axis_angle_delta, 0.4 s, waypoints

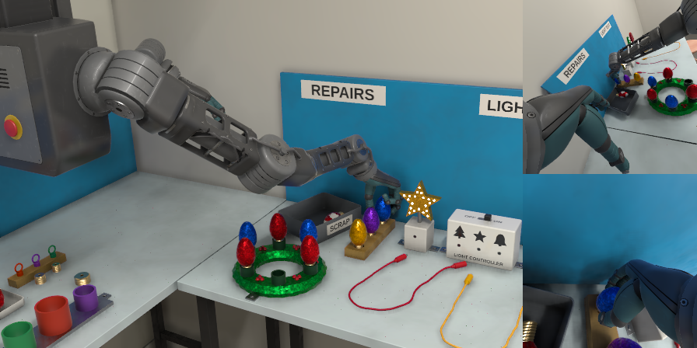R 689 -472 873, 2 -1 -100, 82 -57 2, 41, tips 15 18 124, 24 74 125, 6 73 126, -10 40 66. L 456 -61 1126, 0 -3 -100, -61 79 -2, 96, tips 15 12 123, 21 -106 124, 4 -106 125, -13 -107 122. Camera -809 -1073 1610, 78 51 -36, 53 -85 -6

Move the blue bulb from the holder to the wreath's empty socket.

right position: 0.0 0.0 0.9; rotation: 0.71 0.71 -0.04 0.6; gripper: 2.2; thumb: 0.1 1.9 -0.4; index: -0.1 -1.1 -0.2; middle: 0.0 -0.8 -0.3; ring: 0.0 0.0 -0.5
left position: 0.0 0.0 0.0
